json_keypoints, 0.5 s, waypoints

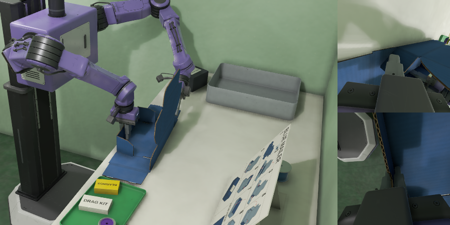R 415 -120 779, 0 12 -99, 99 12 2, 7. L 529 80 804, 13 -69 -72, 6 -71 70, 0. Base. Camera 1029 -1305 1670, -30 81 -51, 92 39 7
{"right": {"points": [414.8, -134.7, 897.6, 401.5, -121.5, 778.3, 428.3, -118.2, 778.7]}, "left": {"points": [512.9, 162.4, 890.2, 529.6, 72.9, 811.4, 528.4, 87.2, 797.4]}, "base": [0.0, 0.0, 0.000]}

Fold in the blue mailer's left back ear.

{"right": {"points": [415.4, -134.8, 885.6, 403.9, -121.5, 766.4, 423.7, -119.1, 766.5]}, "left": {"points": [506.8, 46.3, 929.8, 534.5, 4.5, 820.3, 532.6, 23.5, 814.4]}}
